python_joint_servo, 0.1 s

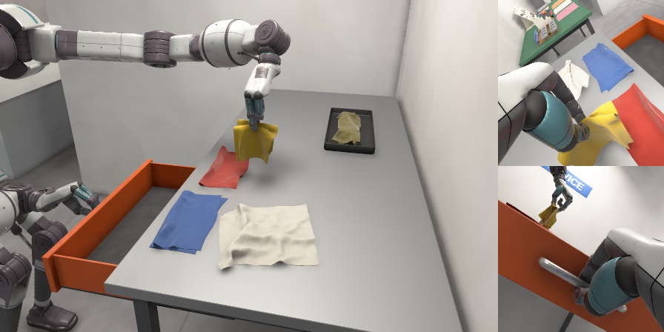R joints 73 47 -113 131 -63 -99 104, 499 -92 767, 81 2 -58, 58 1 82, 0, tips 22 53 151, 26 67 153, 6 66 152. L joints 114 20 -66 44 105 -86 -66, 937 103 1024, 0 -1 -100, -1 100 -1, 0, tips 22 -50 152, 24 -70 154, 9 -56 79. Torso joints 405. Base. Camera 1188 -983 1435, -22 87 -44, 97 24 0
right.servo_j([1.276, 0.815, -1.968, 2.284, -1.103, -1.725, 1.820])
right.gripper.move(0.000)
right.move_thumb(0.022, 0.053, 0.151)
right.move_index(0.026, 0.067, 0.153)
right.move_middle(0.006, 0.066, 0.152)
left.servo_j([1.987, 0.352, -1.155, 0.776, 1.826, -1.502, -1.155])
left.gripper.move(0.000)
left.move_thumb(0.022, -0.050, 0.152)
left.move_index(0.024, -0.070, 0.154)
left.move_middle(0.009, -0.056, 0.079)
torso.move(0.405)
base.move(0.000, 0.000, 0.000)

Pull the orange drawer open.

right.servo_j([1.229, 0.831, -1.944, 2.304, -1.139, -1.717, 1.797])
right.move_thumb(0.025, 0.080, 0.138)
right.move_index(0.029, 0.048, 0.144)
right.move_middle(0.006, 0.062, 0.149)
left.servo_j([1.986, 0.354, -1.155, 0.783, 1.826, -1.501, -1.151])
left.move_thumb(0.023, -0.068, 0.145)
left.move_index(0.028, -0.052, 0.146)
